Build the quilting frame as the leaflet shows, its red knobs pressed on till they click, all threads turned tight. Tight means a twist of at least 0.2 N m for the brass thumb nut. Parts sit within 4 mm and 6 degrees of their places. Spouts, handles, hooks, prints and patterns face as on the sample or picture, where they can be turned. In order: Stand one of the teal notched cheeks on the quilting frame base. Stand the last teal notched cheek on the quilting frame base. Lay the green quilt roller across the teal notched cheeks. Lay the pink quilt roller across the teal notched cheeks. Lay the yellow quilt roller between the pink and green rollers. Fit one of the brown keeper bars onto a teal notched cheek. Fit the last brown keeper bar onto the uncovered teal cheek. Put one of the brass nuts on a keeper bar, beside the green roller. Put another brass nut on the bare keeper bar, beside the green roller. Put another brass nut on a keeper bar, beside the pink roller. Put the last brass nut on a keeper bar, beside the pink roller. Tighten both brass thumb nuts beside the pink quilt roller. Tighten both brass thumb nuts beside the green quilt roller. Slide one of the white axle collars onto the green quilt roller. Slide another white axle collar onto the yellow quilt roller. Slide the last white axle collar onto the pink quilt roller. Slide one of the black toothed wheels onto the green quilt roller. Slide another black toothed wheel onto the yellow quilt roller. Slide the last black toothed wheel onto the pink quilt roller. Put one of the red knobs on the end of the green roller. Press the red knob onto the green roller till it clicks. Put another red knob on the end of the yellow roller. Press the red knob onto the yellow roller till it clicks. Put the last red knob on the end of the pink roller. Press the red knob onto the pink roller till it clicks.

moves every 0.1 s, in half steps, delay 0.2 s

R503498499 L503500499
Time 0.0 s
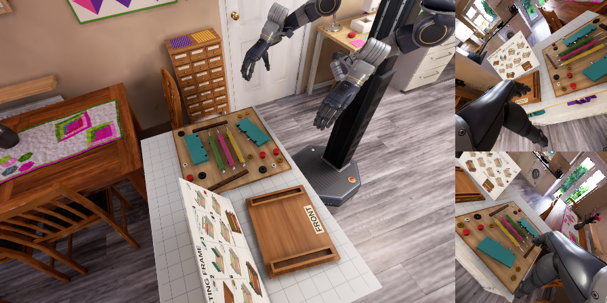C549 R522638485500600500417500444096t515488623i521606624m504606625r487607622l472604602e548631564 L580644411500600500583500556096t515512623i521394624m504394625r487393622l472396602e616639482

hold
Li501500500r500511501l500502501
Li502500500m501500500r500542494l502524507
Li502500500m502500500r502563467l506554496
Lr503551448l507561468
Lr502523457l505538455
Ll501511465
Ll500500486
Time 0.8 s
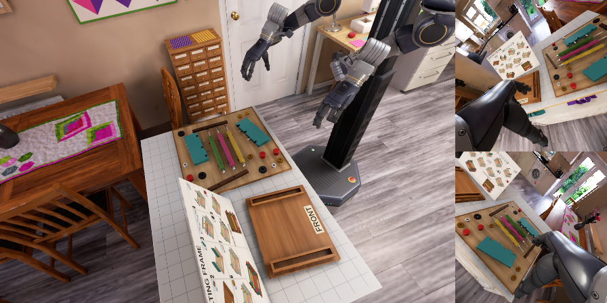C549 R522638485500600500417500444096t515488623i521606624m504606625r487607622l472604602e548631564 L580644411500600500583500556096t515512623i523394624m506394625r489457591l477451597e616639482

Lr500500498l500499494
Lr500500498
Ri501500500r500489501l500498501 Lr500500498
Ri502500500m501500500r500458494l502476507 Lr500500498
Ri502500500m502500500r502437467l506446496
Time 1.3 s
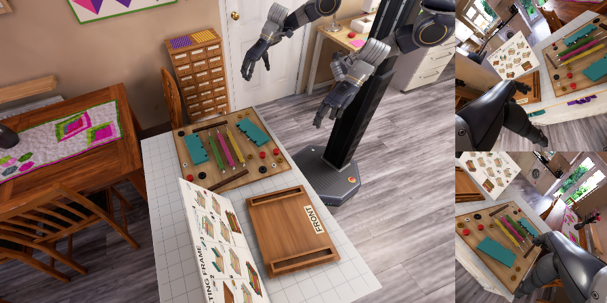C549 R522638485500600500417500444096t515488623i521606624m504606625r487607622l472604602e548631564 L580644411500600500583500556096t515512623i523394624m506394625r490461569l478461561e616639482

Rm502500500r503450448l507439468 Lr500500498
Rr502477457l505462455 Lr500499499
Rl501489465 Lr500499499
Rl500500486
Rr500500498l500501494
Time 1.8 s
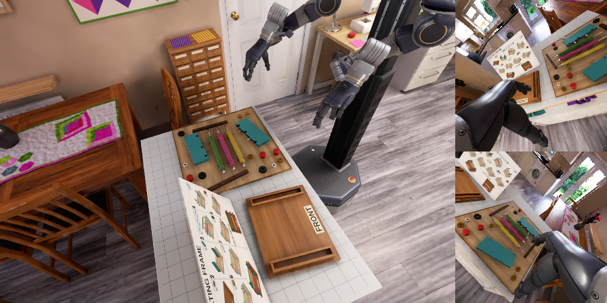C549 R522638485500600500417500444096t515488623i523606624m506606625r490540575l479538577e548631564 L580644411500600500583500556096t515512623i523394624m506394625r490460567l478461560e616639482

Rr500500498 L503498499
Rr500500498 L502496497499500502500
Rr500500498 L503492490498498503500
L502488485497498505500e493504484
Rr500500498 L500486479497498505500e493506477
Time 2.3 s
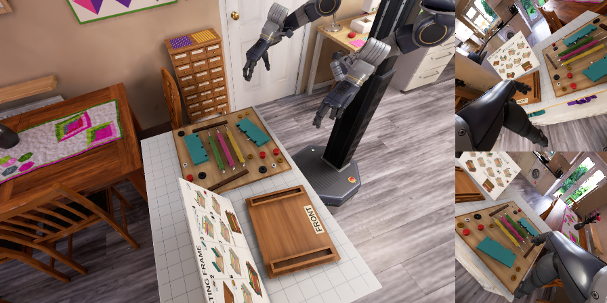C549 R522638485500600500417500444096t515488623i523606624m506606625r490539569l478539560e548631564 L580644410500600500583500556096t515512623i523394624m506394625r490460566l478461560e616639481

Rr500501499 L499482474496496507500e490506473
Rr500501499 L498478468493496508500e489506471
L500474465492496509500e491508464
L503470460491494511500e489508459
L503468455489494510500e491510453
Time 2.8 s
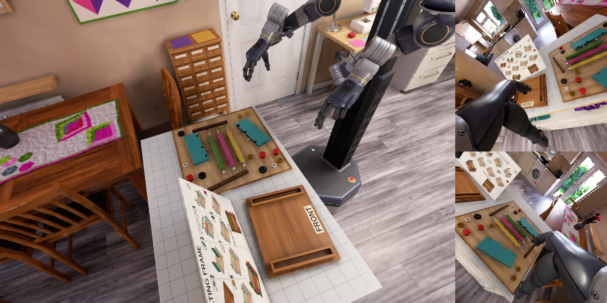C549 R522638485500600500417500444096t515488623i523606624m506606625r490540567l478539560e548632564 L579639404494600496581507558096t515512623i523394624m506394625r490460566l478461560e613640476

L504466454488494509500e493510449
L506464450488494509500e496510444
L509462449487494511500e499512439
L513462450487494511500e502512437
L516464449486496508500e508512435
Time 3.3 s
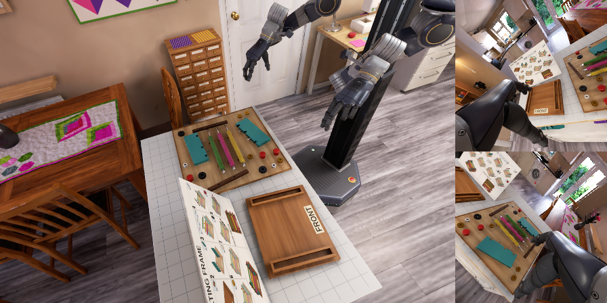C549 R522638485500600500417500444096t515488623i523606624m506606625r490540566l478539560e548632564 L579629390485598484576521561096t515512623i523394624m506394625r490460566l478461560e611643459

L519466448485496505500e513512434
L522468450485496505500e519514432
L525472454486496504500e524516431
L526476455487496502500e530514432
L528482456488498500500e537514436
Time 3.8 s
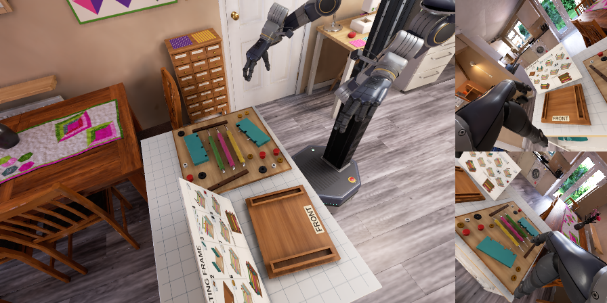C549 R522638485500600500417500444096t515488623i523606624m506606625r490540566l478539560e548632564 L583620376481594470572534561096t515512623i523394624m506394625r490460566l478461560e615646440

L530488460489498498500e543514439
L534494462490498497500e549514443
L536500466494498494500e552512447
L536506470497498494500e558512453
L537514473498500492500e561512459
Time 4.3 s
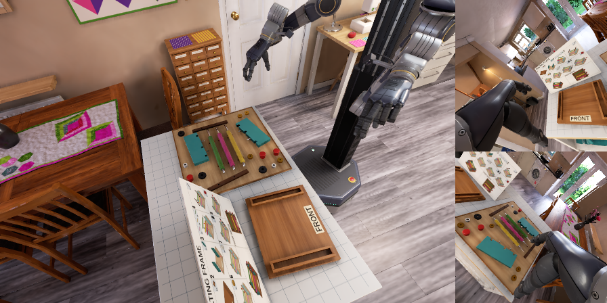C549 R522638485500600500417500444096t515488623i523606624m506606625r490540566l478539560e548632564 L589616365483591461571538559096t515512623i523394624m506394625r490460566l478461560e624649426

L540520475500500493500e562512465
L543526479502500492500e563512472
L542532483505498491500e564510477
L542536488508498491500e565508484
L542538492510500492500e563508491
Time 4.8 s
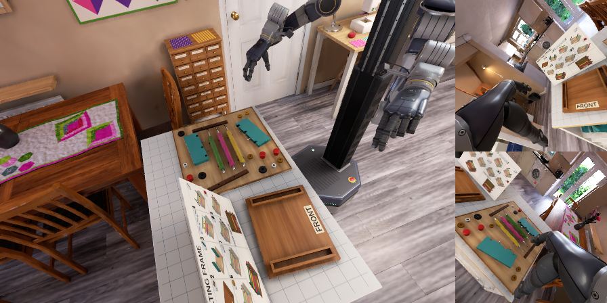C549 R522638485500600500417500444096t515488623i523606624m506606625r490540566l478539560e548632564 L600621357490591460574534559096t515512623i523394624m506394625r490460566l478461560e641652416

L542538495513500494500e559508495
L543542497513498494500e556506500
L540542503515498495500e555506505
L538542506514498496500e551506509
L537540508515498497500e547506511
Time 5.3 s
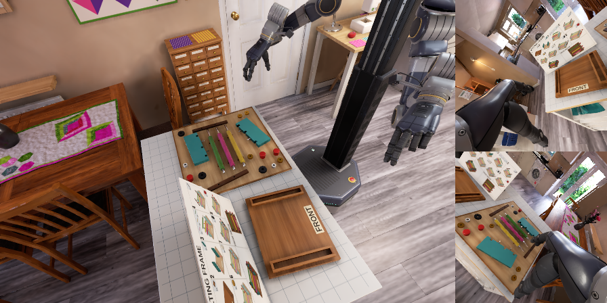C549 R522638485500600500417500444096t515488623i523606624m506606625r490540566l478539560e548631564 L611632355498595469575522562096t515512623i523394624m506394625r490460566l478461560e658655414

L535538511515498497500e541504513
L532536512515498497500e538504515
L529534514514498499500e533504515
L526530515513498501500e530502515
L523528516513498501500e526502515
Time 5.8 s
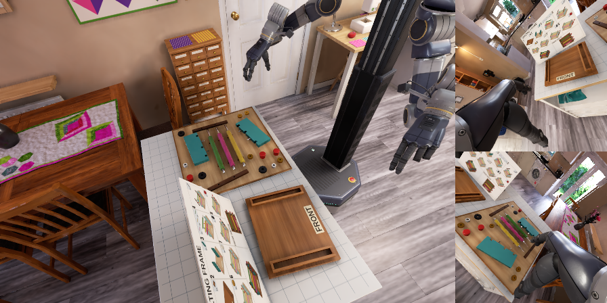C549 R523638485500600500417500444096t515488623i523606624m506606625r490540566l478539560e548631564 L621643358501599483574510566096t515512623i523394624m506394625r490460566l478461560e670656417

L520524514512498500500e521502512
L518520513511498502500e517502510
L516516512509498501500e515500511
L513514510507498500500e511500509
L508510510506498501500e510500506
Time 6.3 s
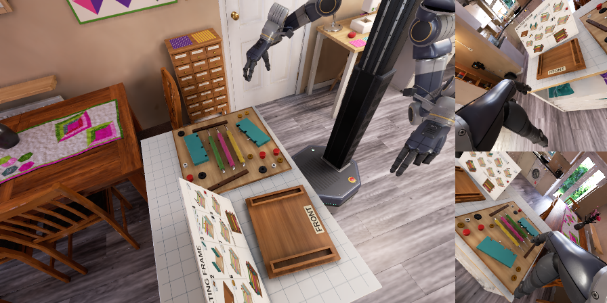C549 R522638485500600500417500444096t515488623i523606624m506606625r490540566l478539560e548631563 L627651362500600496573503569096t515512623i523394624m506394625r490460566l478461560e678657422

L508506507
L504502505502500501500
hold
L502500501
hold
